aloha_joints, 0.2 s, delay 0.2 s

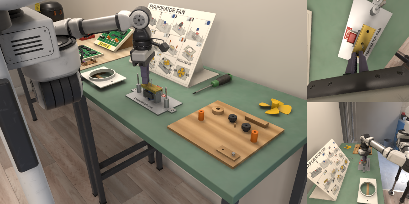R joints -87 94 78 128 80 97 10, 585 144 66, 0 0 -100, -78 -62 0, 7. Torso joints 585. Base. Camera 96 -648 483, 48 73 -48, 82 -57 -6
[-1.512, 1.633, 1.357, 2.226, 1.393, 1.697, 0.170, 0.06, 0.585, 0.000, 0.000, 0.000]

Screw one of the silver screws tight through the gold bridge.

[-1.506, 1.626, 1.352, 2.224, 1.396, 1.711, 1.095, 0.00, 0.584, 0.000, 0.000, 0.000]
